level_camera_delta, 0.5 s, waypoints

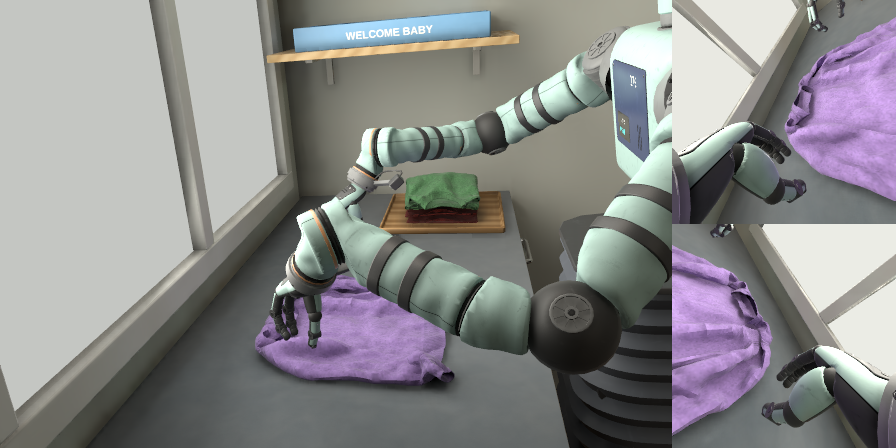R -22 424 1129, 0 100 0, -96 0 -27, 32, tips 13 17 104, 17 62 105, 4 62 105. L -87 424 762, 0 100 0, 68 0 -73, 34, tips 13 -16 104, 18 -63 105, 3 -63 105. Base. Camera 1290, -3 32 95, 100 9 0

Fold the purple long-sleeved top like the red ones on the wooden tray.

R505521471500484500500t500500500i500500500m500500500 L536521556500549499501t500501500i500499500m500499500 B500500500
